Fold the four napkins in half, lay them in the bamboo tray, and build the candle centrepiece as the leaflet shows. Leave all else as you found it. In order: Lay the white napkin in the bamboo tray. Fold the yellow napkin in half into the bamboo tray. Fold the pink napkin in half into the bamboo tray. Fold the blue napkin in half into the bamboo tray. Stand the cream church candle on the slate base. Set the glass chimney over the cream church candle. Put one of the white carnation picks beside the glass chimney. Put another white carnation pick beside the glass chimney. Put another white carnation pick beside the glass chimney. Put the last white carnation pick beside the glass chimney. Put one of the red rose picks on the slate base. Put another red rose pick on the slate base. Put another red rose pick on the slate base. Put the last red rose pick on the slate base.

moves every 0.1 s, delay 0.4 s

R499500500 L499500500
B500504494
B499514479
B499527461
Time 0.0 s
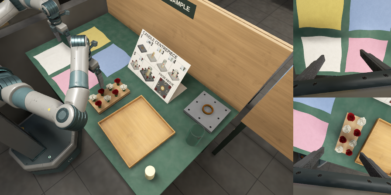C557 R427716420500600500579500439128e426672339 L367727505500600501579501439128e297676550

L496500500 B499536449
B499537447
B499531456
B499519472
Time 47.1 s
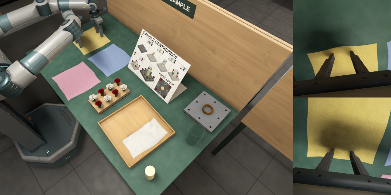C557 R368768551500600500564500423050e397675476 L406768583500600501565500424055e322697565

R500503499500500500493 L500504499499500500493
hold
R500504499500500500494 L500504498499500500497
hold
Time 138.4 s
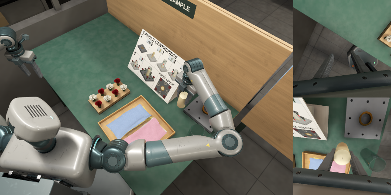C557 R557725394499600500563501422049e578678314 L346712425500600499599500485061e272671392

R541502508
R531500507
R523500505
R513500503
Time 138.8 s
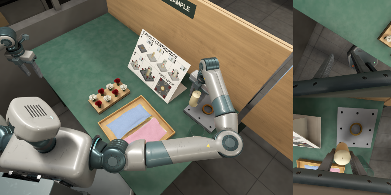C557 R572725396499600500562500422049e578678314 L346712425500600499599500485061e272671392

hold
R501499500500500500500
hold
hold
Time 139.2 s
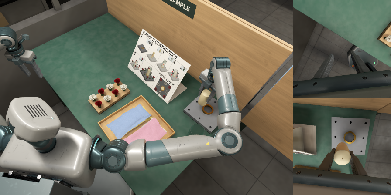C557 R584726398500600500562500421049e578678316 L346712425500600499599500485061e272671392

hold
R503501499
R507503498
R513505497
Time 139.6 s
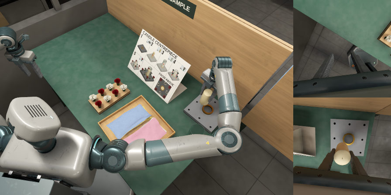C557 R586726399500600500562500421049e577677316 L346712425500600499599500485061e272671392

R517508497
R520512497
R520517497
R517520497500501499500
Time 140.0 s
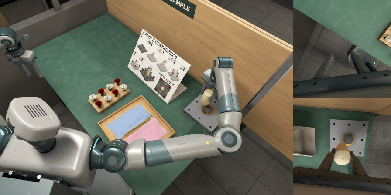C557 R588727398500600500562500421049e578678316 L346712425500600499599500485061e272671392

R513522497
R508522497
R505521498
R503518498
